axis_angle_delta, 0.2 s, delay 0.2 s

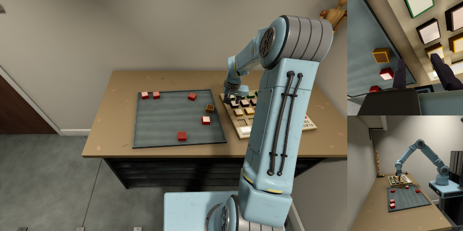R 577 -83 84, 1 0 -100, -16 -99 0, 46. Base. Camera 16 183 662, 63 -1 -78, -2 -100 0

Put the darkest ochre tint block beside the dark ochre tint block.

position: 0.5 7.4 -0.8; rotation: -0.02 0.00 -1.00 6.6
base: 0.0 0.0 0.0
